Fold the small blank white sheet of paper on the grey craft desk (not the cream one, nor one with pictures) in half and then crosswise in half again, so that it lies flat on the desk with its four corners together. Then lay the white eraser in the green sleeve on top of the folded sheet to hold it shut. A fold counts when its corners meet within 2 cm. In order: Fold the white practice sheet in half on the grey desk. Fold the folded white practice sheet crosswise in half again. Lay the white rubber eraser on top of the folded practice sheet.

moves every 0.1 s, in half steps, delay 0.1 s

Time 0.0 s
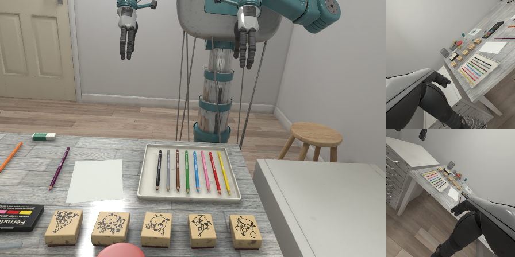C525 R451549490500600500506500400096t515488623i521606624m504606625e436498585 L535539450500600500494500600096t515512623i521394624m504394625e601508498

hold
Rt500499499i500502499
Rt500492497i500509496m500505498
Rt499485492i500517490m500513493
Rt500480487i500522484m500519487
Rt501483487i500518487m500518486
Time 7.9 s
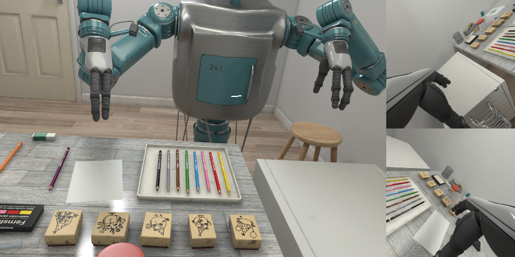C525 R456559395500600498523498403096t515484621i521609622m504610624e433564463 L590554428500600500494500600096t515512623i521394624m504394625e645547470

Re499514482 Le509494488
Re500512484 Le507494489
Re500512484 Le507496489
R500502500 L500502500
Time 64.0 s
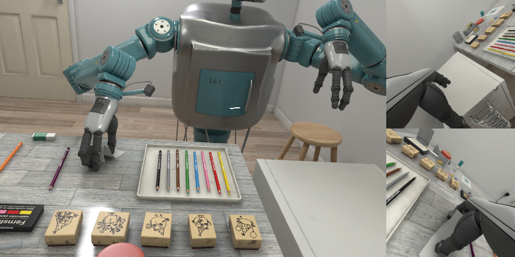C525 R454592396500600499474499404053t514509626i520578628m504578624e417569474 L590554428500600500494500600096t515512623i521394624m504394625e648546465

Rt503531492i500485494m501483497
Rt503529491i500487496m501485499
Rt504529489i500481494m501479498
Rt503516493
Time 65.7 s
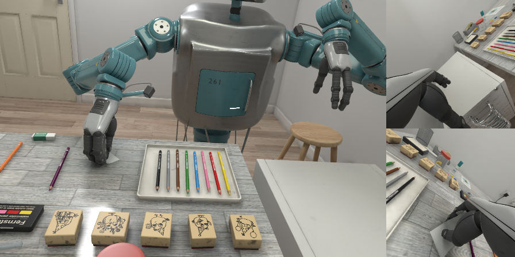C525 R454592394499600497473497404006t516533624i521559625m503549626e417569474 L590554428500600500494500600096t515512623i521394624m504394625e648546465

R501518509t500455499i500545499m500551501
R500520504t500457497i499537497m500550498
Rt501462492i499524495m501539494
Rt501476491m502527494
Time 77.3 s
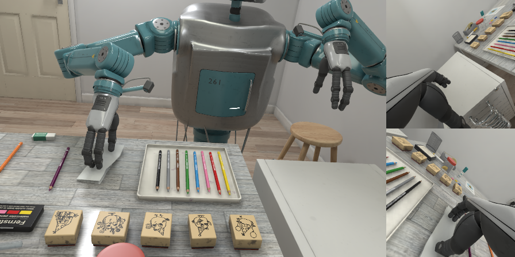C525 R455588394499600498485498401063t515507624i521585625m504585625e412555473 L590554428500600500494500600096t515512623i521394624m504394625e648546465

R500468500
R500474500t500499500
R500480500
R500488500
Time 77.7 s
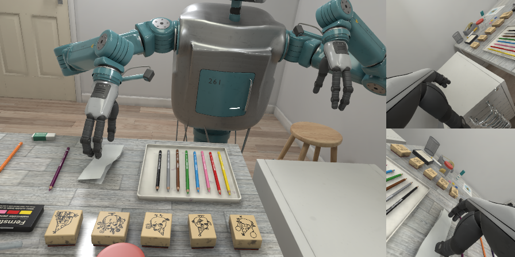C525 R455581394499600498485498401065t515507624i521587625m504586625e413554472 L590554428500600500494500600096t515512623i521394624m504394625e648546465

hold
hold
hold
R500506500t500495500i500505500m500505500
R500508500t500490500i500511500m500511500
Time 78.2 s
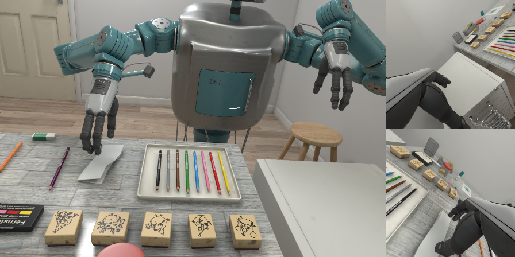C525 R455580394499600498485498401065t515507624i521587625m504587625e413554472 L590554428500600500494500600096t515512623i521394624m504394625e648546465

R499510498499498498500t501486500i500512500m500516500
R499510498t501483497i500516497m500518499
R500510500t500482494i500517494m500518496
R502510499t500484493i500519491m500517492
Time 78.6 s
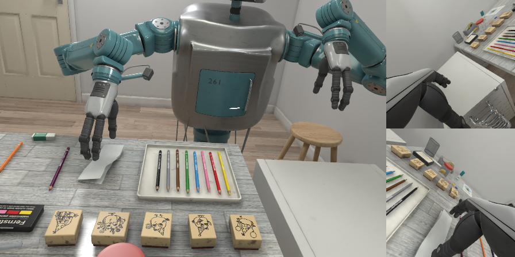C525 R455582394500600498486498401096t516490623i521603624m504605625e412554472 L590554428500600500494500600096t515512623i521394624m504394625e648546465

R502512499500498500500t501482490i500518488m500517488
R501512497t498487492i500514490m500513490
R499510498t497491494
R502510499t500496496
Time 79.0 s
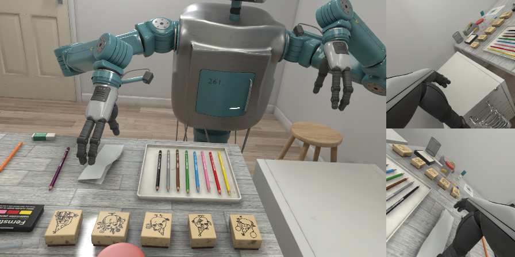C525 R455585393500600498486498401096t515470613i521624612m504625613e412555473 L590554428500600500494500600096t515512623i521394624m504394625e648546465

R500510500500498500500
R500510500
R499510498
R502508499497498499500
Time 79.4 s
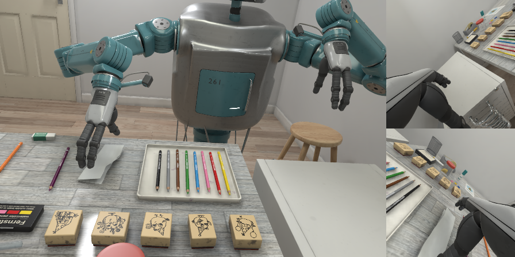C525 R456587393500600498487498401096t516467610i521626610m504626612e412556473 L590554428500600500494500600096t515512623i521394624m504394625e648546465

R502506499
R500502500500500500500
hold
hold
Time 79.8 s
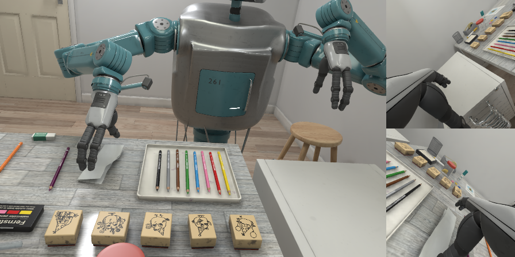C525 R456588393500600497488497401096t516467610i521626610m504626611e412556473 L590554428500600500494500600096t515512623i521394624m504394625e648546465

hold
R500512500
R500524500
R500532500
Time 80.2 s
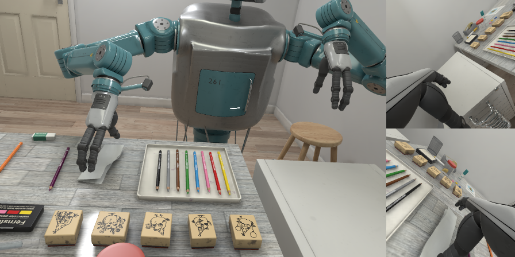C525 R456590393500600497488497401096t516467610i521626610m504626611e412557474 L590554428500600500494500600096t515512623i521394624m504394625e648546465

R500532500
R500530500
R500524500
R500516500
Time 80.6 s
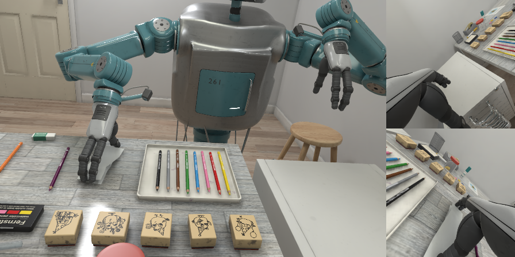C525 R456595393500600497488497401096t516467610i521626610m504626611e412558475 L590554428500600500494500600096t515512623i521394624m504394625e648546465

R500510500t499500500
hold
hold
Rt500502501
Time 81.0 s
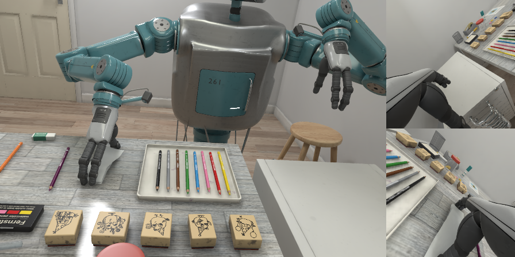C525 R456596393500600498488498401096t515466609i521626610m504627611e412559475 L590554428500600500494500600096t515512623i521394624m504394625e648546465

Rm501500500
hold
Rt500506505i500494504m500495504
hold
R501508502496500500500i500495504
R499508503i500496503m500494504
R499508503m500494504
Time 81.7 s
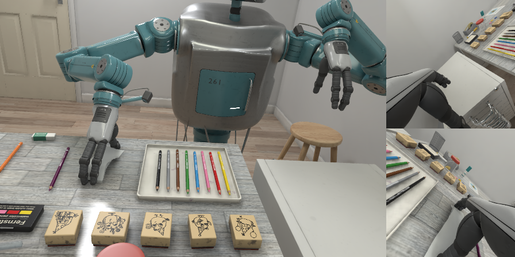C525 R456596393500600497488497401096t515466610i521622614m504625614e412559475 L590554428500600500494500600096t515512623i521394624m504394625e648546465

R498508501498500501500
R500508500t500506504
R500508500t500506504
hold
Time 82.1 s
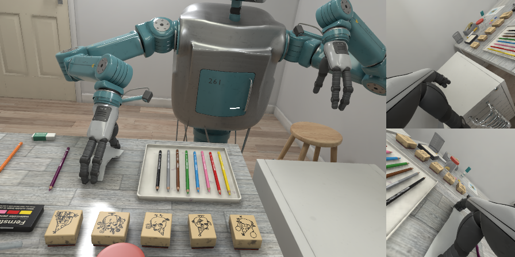C525 R456595393500600496488496401096t515468611i521619615m504623616e412559475 L590554428500600500494500600096t515512623i521394624m504394625e648546465

Rt500506504
R499510498i500498501
Rt500513507i500491504m500493502
Rt500522510i499485506m500489503
hold
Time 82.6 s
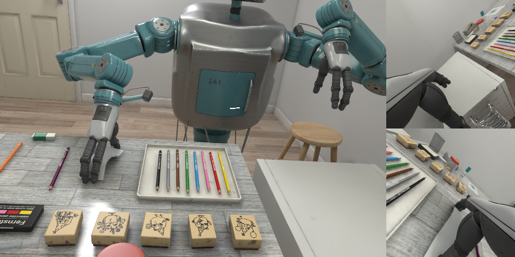C525 R456595393500600497488497401096t515470613i521615617m504620617e412559475 L590554428500600500494500600096t515512623i521394624m504394625e648546465

Rt500519508i500492503
Rt501515507m500497502
Rt501513505i500497501
Rt500511504i500499501
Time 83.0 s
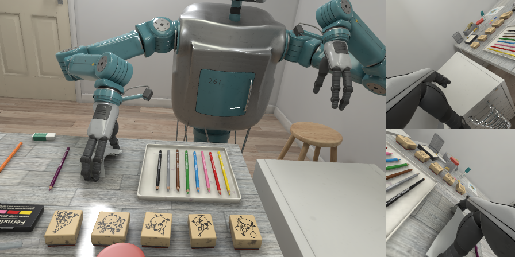C525 R456594393500600496488496401096t515475616i521609620m504613619e412559475 L590554428500600500494500600096t515512623i521394624m504394625e648546465

Rt500509503i500500501m500498502
Rt500505502i500501501
Rt500503501i500501500
hold
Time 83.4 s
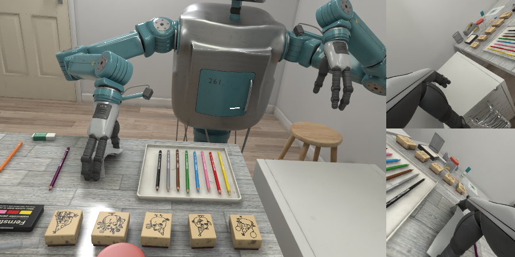C525 R456594393500600497488497401096t515477617i521610621m504613620e412558475 L590554428500600500494500600096t515512623i521394624m504394625e648546465

Rt500502501i500501500m500499502
R499504498500500500500m500500501
R499510498498500501500t503498500i500504498m500504499
R499518498t504493496i500510493m500509494
Rt502490493i500514489m500512491
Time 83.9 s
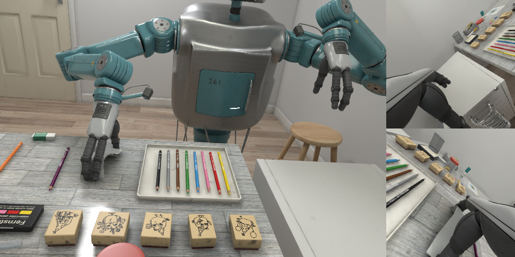C525 R456594393500600496487496401096t516476617i521613620m504615620e412559475 L590554428500600500494500600096t515512623i521394624m504394625e648546465

R499516503498498501500t500492493i500512491m500511492
Rt499495493m501507494
Rt497498495m501504497
R501500502497500499500t497499496m500501499
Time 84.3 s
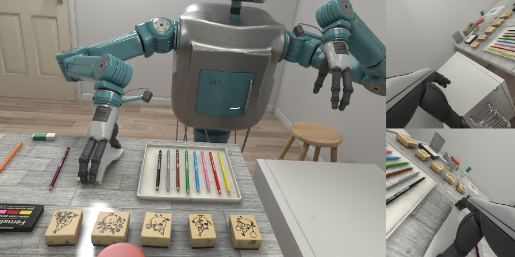C525 R456596393499600496488496401096t516466608i521627610m504628611e412559475 L590554428500600500494500600096t515512623i521394624m504394625e648546465

R500494500
R500488500t501500500i500498501m500499500
R500484500t502503503i500495503m500498501
R500476500t502506505i500493504m500497502
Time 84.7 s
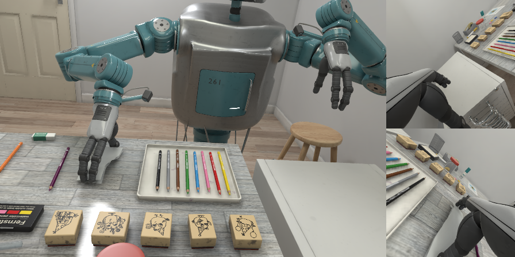C525 R456594393500600495488495401096t514466607i521626610m504628610e412558475 L590554428500600500494500600096t515512623i521394624m504394625e648546465

R500472500
R500472500t500497499i500504498m500501500
R500478500t500496498
R500488500
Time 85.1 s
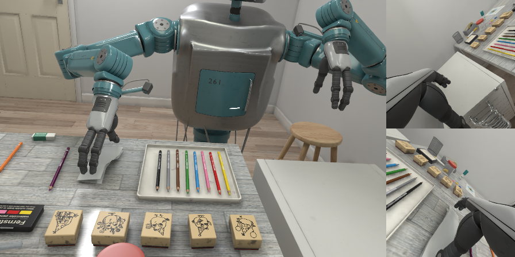C525 R456589393500600495488495401096t515469610i521624612m504626611e412557474 L590554428500600500494500600096t515512623i521394624m504394625e648546465

hold
hold
R499498498t500502502i500496503m500497502
R499496498t500508506i500490507m500492506
R499496498502500499500t500511508i500487509m500488509
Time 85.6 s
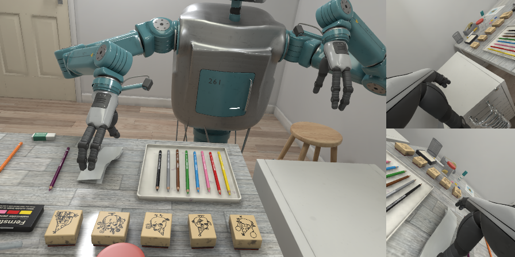C525 R456588393500600495488495401096t515468610i521625612m504626612e412557474 L590554428500600500494500600096t515512623i521394624m504394625e648546465

R500496500t500510507i500488508m500489508
R500496500503500501500i500489507m500488507
R500496500t500504502i500489506m500488506
R499498498t500503502i500489505m500489504
